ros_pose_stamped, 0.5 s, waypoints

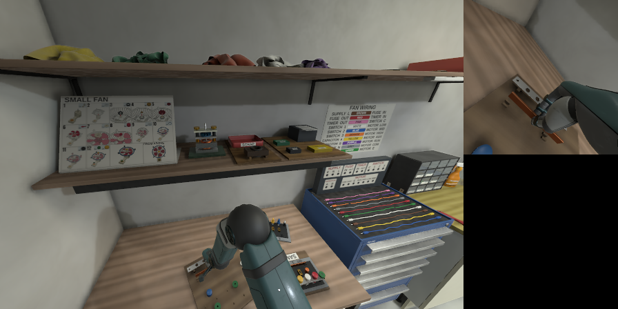R 532 259 55, 1 -2 -100, 87 49 0, 0, tips 15 40 124, 21 54 126, 4 54 125. Base. Camera 32 170 872, 92 -4 -39, -4 -100 0
pose: {position: {x: 0.5320, y: 0.2588, z: 0.0548}, orientation: {x: 0.507, y: 0.862, z: -0.006, w: 0.010}}
gripper: {position: 0.0000}
thumb: {thumb_x: 0.0151, thumb_y: 0.0398, thumb_z: 0.1242}
index: {index_x: 0.0207, index_y: 0.0536, index_z: 0.1256}
middle: {middle_x: 0.0041, middle_y: 0.0538, middle_z: 0.1253}
base: {forward: 0.0000, left: 0.0000, turn_left: 0.000}

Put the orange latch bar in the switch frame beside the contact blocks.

pose: {position: {x: 0.6218, y: 0.1052, z: 0.0910}, orientation: {x: 0.645, y: 0.763, z: -0.041, w: -0.031}}
thumb: {thumb_x: 0.0164, thumb_y: 0.0550, thumb_z: 0.1187}
index: {index_x: 0.0201, index_y: 0.0440, index_z: 0.1216}
middle: {middle_x: 0.0044, middle_y: 0.0477, middle_z: 0.1223}
base: {forward: 0.0002, left: 0.0000, turn_left: 0.000}
